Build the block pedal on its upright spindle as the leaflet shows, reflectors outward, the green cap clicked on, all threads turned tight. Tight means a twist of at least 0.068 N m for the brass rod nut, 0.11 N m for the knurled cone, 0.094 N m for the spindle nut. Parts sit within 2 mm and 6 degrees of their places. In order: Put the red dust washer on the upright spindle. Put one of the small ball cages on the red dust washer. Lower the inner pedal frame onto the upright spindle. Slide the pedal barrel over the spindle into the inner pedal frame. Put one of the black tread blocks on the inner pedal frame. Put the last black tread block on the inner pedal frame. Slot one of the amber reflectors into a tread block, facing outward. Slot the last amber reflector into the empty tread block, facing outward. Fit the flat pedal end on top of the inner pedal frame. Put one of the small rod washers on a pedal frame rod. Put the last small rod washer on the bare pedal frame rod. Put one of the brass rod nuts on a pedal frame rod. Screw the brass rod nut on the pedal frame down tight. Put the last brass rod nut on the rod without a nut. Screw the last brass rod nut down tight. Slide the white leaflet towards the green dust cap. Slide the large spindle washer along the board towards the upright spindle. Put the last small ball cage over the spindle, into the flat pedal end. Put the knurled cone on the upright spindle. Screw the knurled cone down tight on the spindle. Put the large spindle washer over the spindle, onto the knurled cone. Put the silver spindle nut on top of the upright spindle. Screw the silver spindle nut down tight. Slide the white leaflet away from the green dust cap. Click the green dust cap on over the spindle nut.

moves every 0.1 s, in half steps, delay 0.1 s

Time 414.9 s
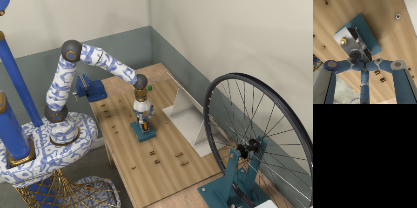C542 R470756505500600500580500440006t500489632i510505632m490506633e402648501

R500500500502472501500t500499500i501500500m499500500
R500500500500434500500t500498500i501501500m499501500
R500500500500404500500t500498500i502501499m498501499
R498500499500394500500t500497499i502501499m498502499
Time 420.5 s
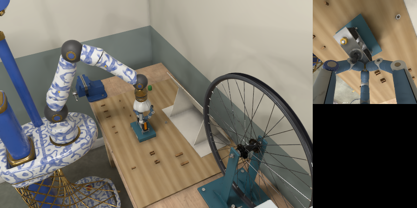C542 R470756505500600500580500440006t500489632i509506632m490506632e403648501

R500498500500472500500t500499500i501500500m500501500
R500500500500432500500t500498500i501501500m499501500
R500500500500404500500i502501499m498501499
R498500499500396500500t500497499i502501499m498501499
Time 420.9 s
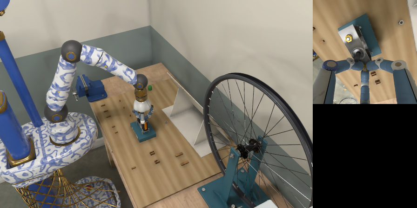C542 R470756505500600500595500469009t500487632i511507633m489507633e403648499

R498500499500394500500i502501499m498501499
R500500500502394501500t500499500i501501500m499501500
R502500501502418501500
R500500500500458500500t500500501
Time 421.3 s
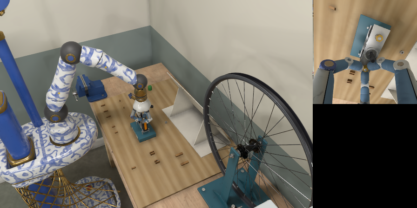C542 R470756505500600500594500535014t500485632i513508632m487508632e403648497

hold
Ri501499501
hold
R500500500500502500500t500505500i498497501m504497500
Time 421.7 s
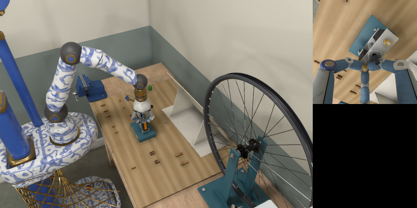C542 R470756505500600500586500552014t500485633i512508632m487508632e403648496

R500500500500504500500i497497501
R500500500500506500500t500505500i497497501
R500500500500508500500t500499500i496497500m499500500
R500500500500530500500t500501498i498499498m502498498
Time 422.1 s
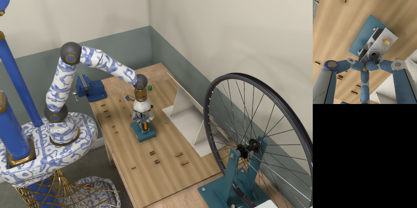C542 R470756505500600500588500548007t500489633i510506633m489506633e403648496

R500500500500566500500t500504497i496498496m506497496
R500500500500592500500t500506496i495497495m508496495
R500500500500602500500i494497496m507495495
R500498500498604499500
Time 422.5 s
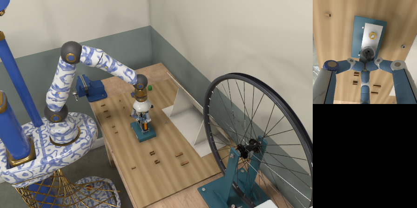C542 R470756505500600500600500491006t500490632i510505632m491506632e403648498

R500498500498604499500
R500498500500580500500
R501500498500540500500
R501500498500512500500
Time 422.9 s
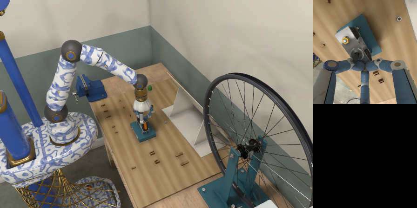C542 R470756505500600500581500441006t500490632i510505632m491506632e402648501

Rt500504498i495498496m505496496
Rt500503498i496499497m504497497
hold
R498498499500498500500t500502499i498499499m502498499
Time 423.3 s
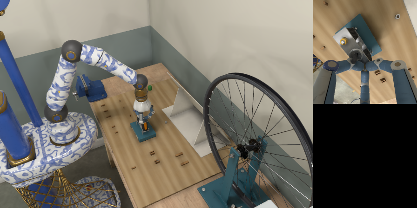C542 R470756505500600500580500439006t500489632i510505632m491506632e403648501

R498498499500494500500t500501500i500499500m501500500
R500498500500472500500t500499500i501500500m499500500
R500500500500434500500t500498500i501501500m499501500
R500500500500404500500t500497499i502501499m498501499
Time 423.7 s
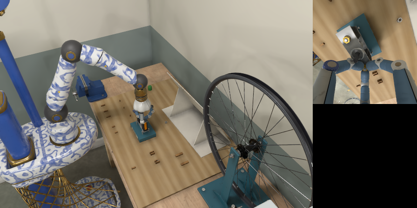C542 R470756505500600500591500460009t500488633i511506632m489506633e403648500

R500500500502394501500m498501499
R500500500502394501500t500498499i502501499m498501499
R500500500500396500500t500499500
R500500500500418500500i501501500
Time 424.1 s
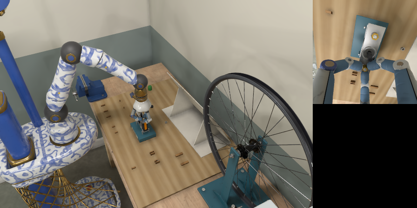C542 R470756505500600500594500534014t500485632i513507631m487507632e403648497

R500500500500458500500t500499501i500500501m500500501
Ri500500501
hold
Ri501500501
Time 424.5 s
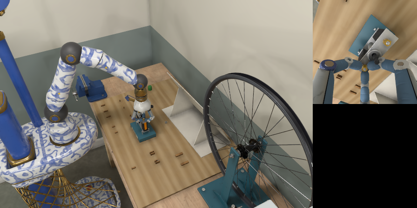C542 R470756505500600500586500551014t500485633i513507632m487508633e403648496

Rt500505500i497498501m504497500
R498500499500504500500
R498500499500506500500t500505500i496498501m505497500
R500500500500508500500t500500499i496498500m501500500
R500500500500528500500t500501498i498499498m503498497
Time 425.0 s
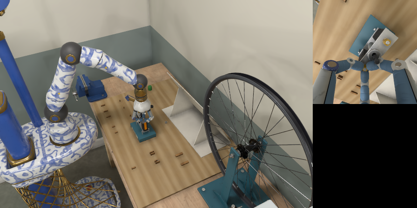C542 R470756505500600500587500549008t500489633i510506633m490506633e403648496

R500500500500566500500t500503497i496497496m506497495
R500500500500594500500t500505497i494497495m507496494
R500500500500602500500t500505497i493497495m507495495
R500498500498604499500
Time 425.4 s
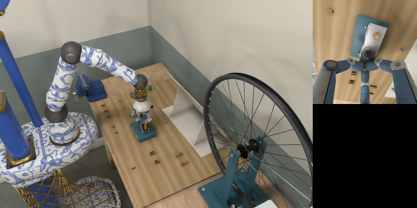C542 R470756505500600500600500510006t500489632i510505632m491506632e403648498

R500498500498604499500
R500498500500580500500
R499498497500540500500
R499500497500512500500
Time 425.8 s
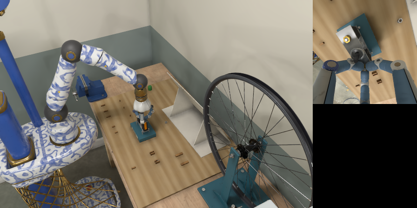C542 R470756505500600500583500444006t500489632i510505632m491505632e402648501

Rt500504498i494498496m505496496
R500498500t500503499i496498497m504497497
R500498500500498500500t500501500i498499499m502498499
R500498500500494500500t500500499i499500500m501500500
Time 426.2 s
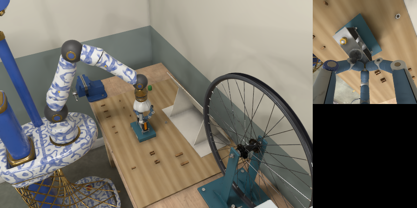C542 R470756505500600500579500439006t500489632i510505632m491505632e402648501

R500500500500470500500t500499499i501500500m499500500
R500500500500432500500t500499499i501501499m499501499
R500500500500406500500t500498500i502501499m498501499
R500500500502396501500t500498500
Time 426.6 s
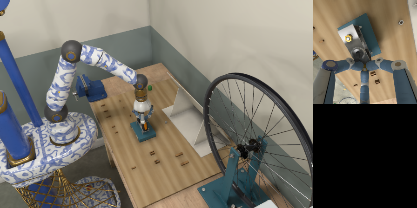C542 R470756505500600500595500469009t500487632i511506632m489506633e403648499

R500500500502394501500t500498500i502501500m499501500
R500500500500394500500t500499500
R498500499500418500500m499501500
R500498500500458500500
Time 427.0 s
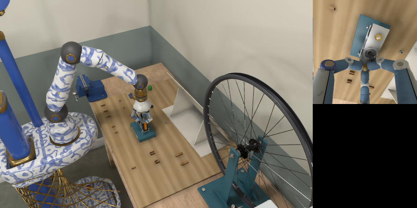C542 R470756505500600500594500535013t500485632i513507632m488507632e403648497

hold
R500500500
hold
hold
